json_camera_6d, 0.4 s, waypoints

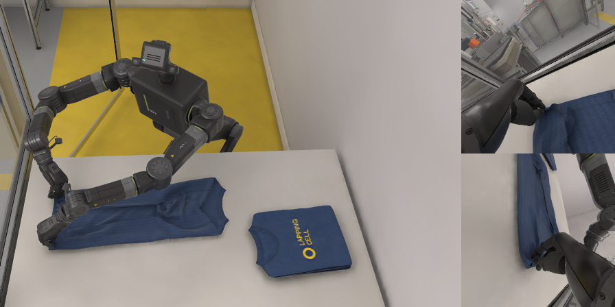R -680 157 1943, -24 84 48, 87 41 -28, 0, tips 15 53 122, 23 58 127, 5 40 121, -13 47 121, -28 49 109. L -658 311 1813, -16 67 72, 90 -20 39, 0, tips 13 -39 124, 21 -49 125, 1 -50 126, -13 -47 122, -28 -49 110. Base. Camera 2465, 8 -65 -76
{"right": {"position": [-0.680, 0.157, 1.943], "rotation": [0.430, -0.353, 0.831, 0.870, 0.408, -0.277], "gripper": 0.000, "thumb": [0.015, 0.053, 0.122], "index": [0.023, 0.058, 0.127], "middle": [0.005, 0.040, 0.121], "ring": [-0.013, 0.047, 0.121], "little": [-0.028, 0.049, 0.109]}, "left": {"position": [-0.658, 0.311, 1.813], "rotation": [-0.401, -0.716, 0.572, 0.901, -0.196, 0.386], "gripper": 0.000, "thumb": [0.013, -0.039, 0.124], "index": [0.021, -0.049, 0.125], "middle": [0.001, -0.050, 0.126], "ring": [-0.013, -0.047, 0.122], "little": [-0.028, -0.049, 0.110]}, "base": [0.000, 0.000, 0.000]}

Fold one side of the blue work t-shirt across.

{"right": {"position": [-0.683, 0.165, 1.952], "rotation": [0.434, -0.346, 0.832, 0.864, 0.422, -0.274], "gripper": 0.000, "thumb": [0.019, 0.080, 0.107], "index": [0.020, 0.036, 0.117], "middle": [0.005, 0.038, 0.120], "ring": [-0.013, 0.047, 0.121], "little": [-0.028, 0.049, 0.109]}, "left": {"position": [-0.662, 0.318, 1.822], "rotation": [-0.408, -0.714, 0.569, 0.898, -0.203, 0.390], "gripper": 0.000, "thumb": [0.019, -0.073, 0.107], "index": [0.018, -0.029, 0.115], "middle": [0.005, -0.039, 0.120], "ring": [-0.013, -0.047, 0.122], "little": [-0.028, -0.049, 0.110]}, "base": [0.000, 0.000, 0.000]}
